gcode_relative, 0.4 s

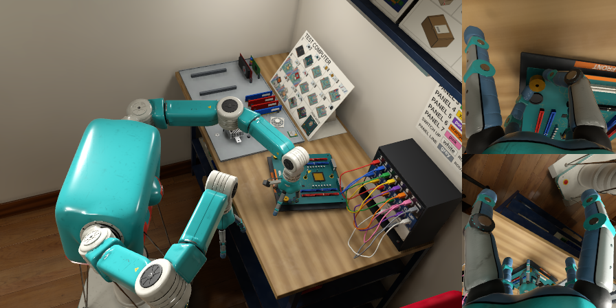R 367 -177 241, 0 -1 -100, -24 97 -1, 126, tips 0 -73 123, 72 0 123, 0 72 123, -72 0 123. L 597 113 50, -1 1 -100, -88 47 1, 22, tips 0 16 123, 84 0 118, 0 -19 123, -78 0 121. Base. Camera 381 -867 1326, 0 68 -73, 100 5 5

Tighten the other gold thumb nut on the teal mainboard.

T2 G91 G1 X0.1 Y-0.2 Z0.4 A-0.3 B-0.1 C15.8 S26.3
T2 M100 (thumb) 0.0 1.0 0.0
T2 M100 (index) 1.0 0.0 -0.7
T2 M100 (middle) 0.0 -1.2 -0.3
T2 M100 (ring) -2.1 0.0 -1.0
